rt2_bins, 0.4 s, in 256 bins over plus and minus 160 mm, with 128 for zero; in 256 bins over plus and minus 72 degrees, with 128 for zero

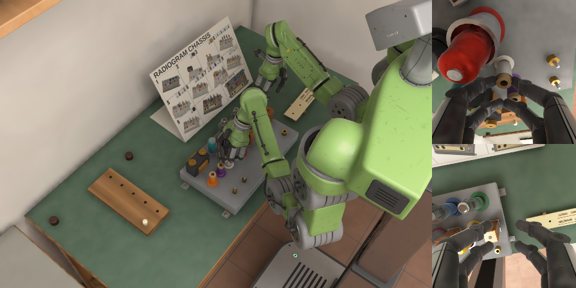R 475 -266 184, 0 0 -100, -19 -98 -1, 33, tips 19 -24 146, 18 25 146, -18 24 146, -18 -24 147. L 455 25 116, 15 33 -93, -91 42 1, 16, tips 18 16 147, 18 -17 147, -18 -7 143, -18 6 143. Base. Camera -23 714 1341, 35 -47 -81, -79 -61 1

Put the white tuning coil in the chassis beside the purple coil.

0 128 128 128 128 128 128 189 128 128 128 128 128 128 128 128 128 128 128 128 128 128 126 128 128 128 253 128 128 128 128 129 127 128 129 127 128 128 128 128 128 128
